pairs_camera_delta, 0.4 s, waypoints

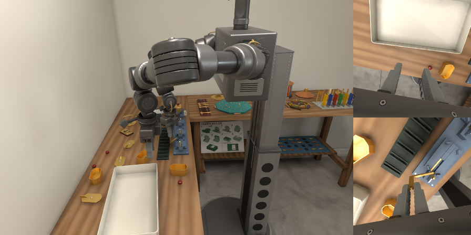R -30 95 1246, 4 90 43, 66 -35 67, 9. L -97 128 845, 4 90 44, 1 -44 90, 40. Base. Camera 762, -4 -90 -43

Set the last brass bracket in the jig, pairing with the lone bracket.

R: position x=+55 y=-9 z=+25 rotation rx=-1.1 ry=-31.9 rz=-15.7 grip=-9 | L: position x=+0 y=+0 z=+0
